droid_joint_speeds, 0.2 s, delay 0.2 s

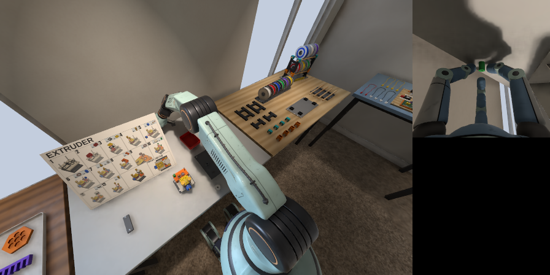R joints 3 60 53 45 49 -151, 716 94 804, 30 51 -81, -55 78 29, 24, tips 0 -20 147, 17 10 147, -18 10 146. Torso joints 221. Base. Head -36 51. Camera 37 165 1463, 51 -37 -78, -59 -81 0

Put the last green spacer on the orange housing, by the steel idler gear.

[0.00, 0.00, -0.01, -0.06, 0.01, 0.05, 0.90, 0.000, 0.009, 0.000, -0.006, -0.001, 0.000, 0.003, -0.001, 0.000, 0.000, 0.000, 0.000, 0.00, 0.00, 0.00]
